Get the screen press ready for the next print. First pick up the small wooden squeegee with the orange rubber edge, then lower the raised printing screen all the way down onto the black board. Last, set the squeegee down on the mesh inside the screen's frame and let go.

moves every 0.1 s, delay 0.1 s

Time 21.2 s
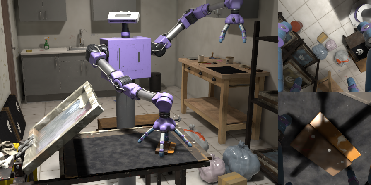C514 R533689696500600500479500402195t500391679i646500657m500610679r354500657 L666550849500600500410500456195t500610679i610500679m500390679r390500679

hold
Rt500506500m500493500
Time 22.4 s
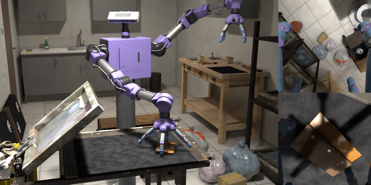C514 R533689695500600500479500402161t500409680i642500661m500589681r356500659 L666550849500600500410500456195t500610679i610500679m500390679r390500679

R500501500500500500500t500514500i499500500m500479500r506500505
Rt500530500i495500504m500458498
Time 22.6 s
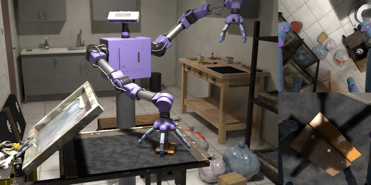C514 R533689696500600500479500402162t500408680i642500661m500589681r356500659 L666550849500600500410500456195t500610679i610500679m500390679r390500679

Rt500531497i492500506m500456494r508500506
R500501501t500530496i492500506m500457492r508500506
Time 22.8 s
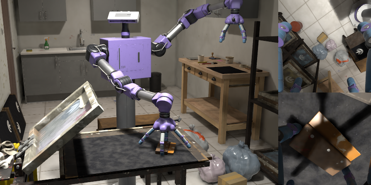C514 R533689695500600499479499402144t500417681i639500664m500580681r362500664 L666550849500600500410500456195t500610679i610500679m500390679r390500679

Rt500530496i492500506m500456492r508500506
R500500501t500531496i492500505m500455491r508500505
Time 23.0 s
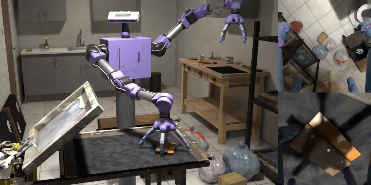C514 R533689695500600499479499402143t500418680i634500667m500581681r366500667 L666550849500600500410500456195t500610679i610500679m500390679r390500679

R500496501i492500505r508500505
R500490500i495500503r508500504
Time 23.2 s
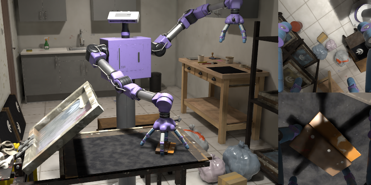C514 R533689696500600499479499402143t500418680i629500671m500581680r371500671 L666550849500600500410500456195t500610679i610500679m500390679r390500679

R500479499i494500503r508500504
R500470500
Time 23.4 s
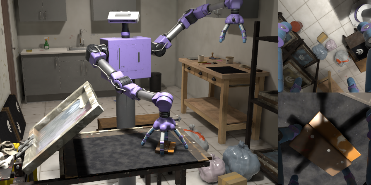C514 R533686696500600500479500402143t500418679i626500673m500580680r376500673 L666550849500600500410500456195t500610679i610500679m500390679r390500679

R500463500i496500502r507500503
R500464500i496500502
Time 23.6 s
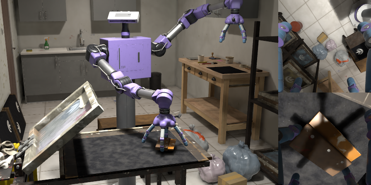C514 R533679696501600499479500402143t500418679i622500675m500580680r380500675 L666550849500600500410500456195t500610679i610500679m500390679r390500679

R500477500
R500492500
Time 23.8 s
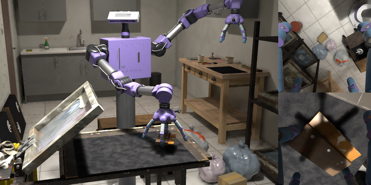C514 R533672695501600499479499402143t500418679i620500675m500580680r383500676 L666550849500600500410500456195t500610679i610500679m500390679r390500679

Ri497500501
hold
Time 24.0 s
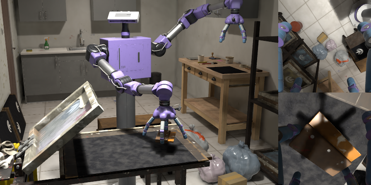C514 R533672696501600500479500402143t500418680i619500676m500580680r384500677 L666550849500600500410500456195t500610679i610500679m500390679r390500679

hold
R495488491499496499500
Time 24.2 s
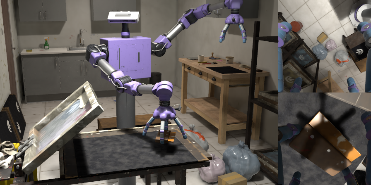C514 R533672695500600500479500402143t500418679i617500677m500580680r384500677 L666550849500600500410500456195t500610679i610500679m500390679r390500679

R489476482499493499500
R484465474498490499500
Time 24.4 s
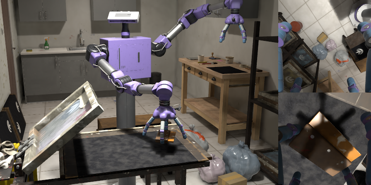C514 R532668693501600499483499402143t500418679i616500677m500580680r384500677 L666550849500600500410500456195t500610679i610500679m500390679r390500679

R480461471498489499500
R478457470498488498500
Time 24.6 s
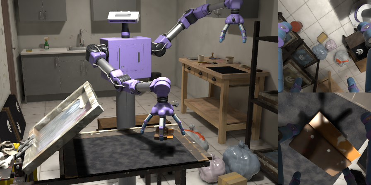C514 R528661687502600498491498400143t500418679i616500677m500580680r384500677 L666550849500600500410500456195t500610679i610500679m500390679r390500679

R476457470497488498500
R476457471497488498500
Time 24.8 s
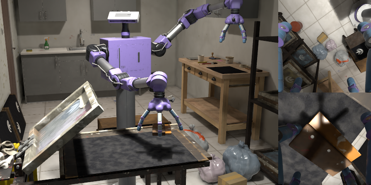C514 R523652681504600496499496400143t500418679i616500677m500580680r384500677 L666550849500600500410500456195t500610679i610500679m500390679r390500679

R476456472497488498500
R475456473497488497500
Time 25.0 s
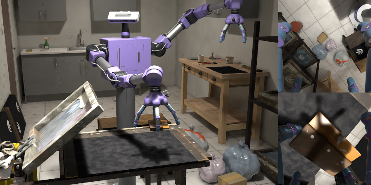C514 R518643675506600494509494401143t500418679i616500677m500580680r384500677 L666550849500600500410500456195t500610679i610500679m500390679r390500679

R474456475496488497500
R472456476496487498500
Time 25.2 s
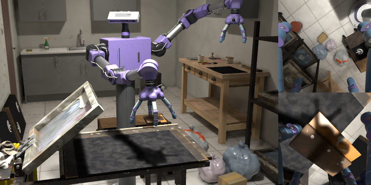C514 R513634669509599493517491402143t500418679i616500677m500580680r384500677 L666550849500600500410500456195t500610679i610500679m500390679r390500679

R472456477496487497500
R470457478496488497500
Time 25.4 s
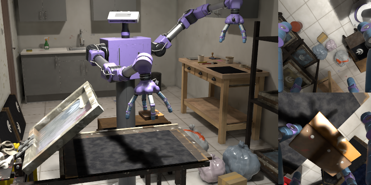C514 R507624664511599491527488404143t500418679i616500677m500580680r384500677 L666550849500600500410500456195t500610679i610500679m500390679r390500679

R468457479496488497500
R467457481495487497500
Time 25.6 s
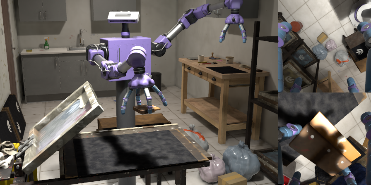C514 R501615659514598489535484408143t500418679i616500677m500580680r384500677 L666550849500600500410500456195t500610679i610500679m500390679r390500679

R466458482495487497500
R464460483495487496500
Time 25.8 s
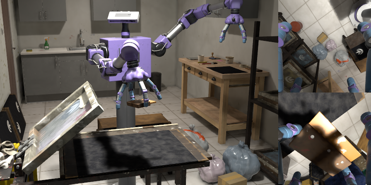C514 R494606655518598487544480412143t500418679i616500677m500580680r384500677 L666550849500600500410500456195t500610679i610500679m500390679r390500679

R462460484495487496500
R459462485494487496500
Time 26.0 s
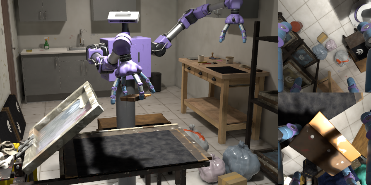C514 R486598652522596485552476418143t500418679i616500677m500580680r384500677 L666550849500600500410500456195t500610679i610500679m500390679r390500679

R458464486494487495500
R454469488494486495500
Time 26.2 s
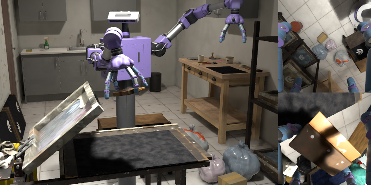C514 R478590648527595484559471425143t500418679i616500677m500580680r384500677 L666550849500600500410500456195t500610679i610500679m500390679r390500679

R451473489493486495500
R449477491493486494500
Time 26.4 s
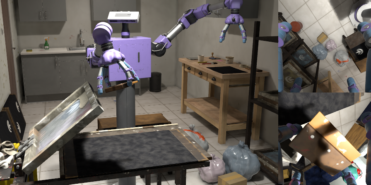C514 R468583646532593483565465433143t500418679i616500677m500580680r384500677 L666550849500600500410500456195t500610679i610500679m500390679r390500679

R447481493493486494500
R444485495492486494500
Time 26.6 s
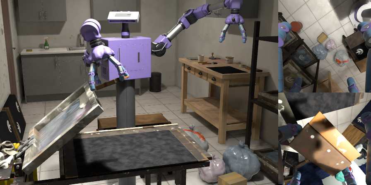C514 R457579644538591482570459442143t500418679i616500677m500580680r384500677 L666550849500600500410500456195t500610679i610500679m500390679r390500679

R443489497491486495500
R444495499491485495500
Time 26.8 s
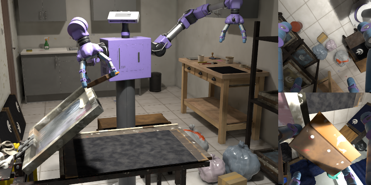C514 R445576643544588480574452452143t500418679i616500677m500580680r384500677 L666550849500600500410500456195t500610679i610500679m500390679r390500679

R445499502490485495500
R447505505489485495500
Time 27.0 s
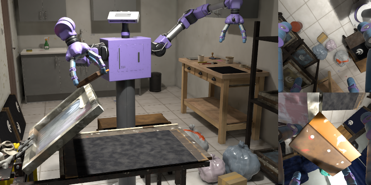C514 R434575643549585480577447465143t500418679i616500677m500580680r384500677 L666550849500600500410500456195t500610679i610500679m500390679r390500679

R450509508489485496500
R456514512489485497500
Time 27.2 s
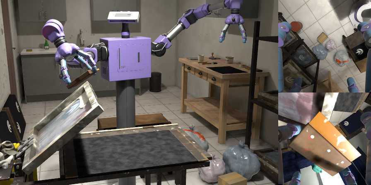C514 R423576644555581478578442478143t500418679i616500677m500580680r384500677 L666550849500600500410500456195t500610679i610500679m500390679r390500679

R461518515489485498500
R466523518489485500500
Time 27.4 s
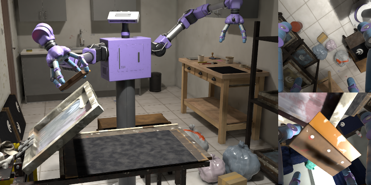C514 R414579647558578478579439492143t500418679i616500677m500580680r384500677 L666550849500600500410500456195t500610679i610500679m500390679r390500679

R471525521490484501500
R477527525491483502500
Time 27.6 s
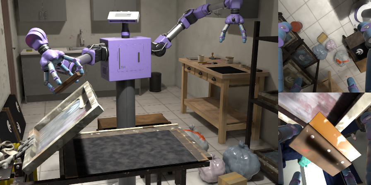C514 R407584651560577478579439506143t500418679i616500677m500580680r384500677 L666550849500600500410500456195t500610679i610500679m500390679r390500679

R481527527492483503500
R485527529493483504500
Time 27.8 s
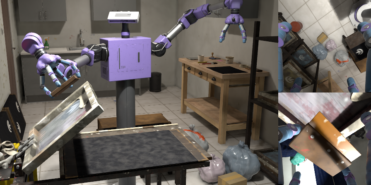C514 R403590656562576480579442521143t500418679i616500677m500580680r384500677 L666550849500600500410500456195t500610679i610500679m500390679r390500679

R487526530494483504500
R490525530495482505500
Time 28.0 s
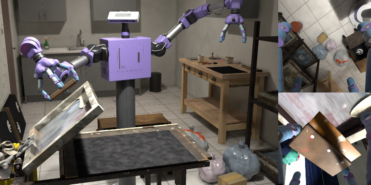C514 R400596663561577483577446534143t500418679i616500677m500580680r384500677 L666550849500600500410500456195t500610679i610500679m500390679r390500679

R492524529496482505500
R495524528496482505500
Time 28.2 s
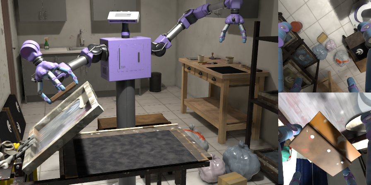C514 R398601669560579488574451546143t500418679i616500677m500580680r384500677 L666550849500600500410500456195t500610679i610500679m500390679r390500679

R496523527496482506500
R499523525497482506500
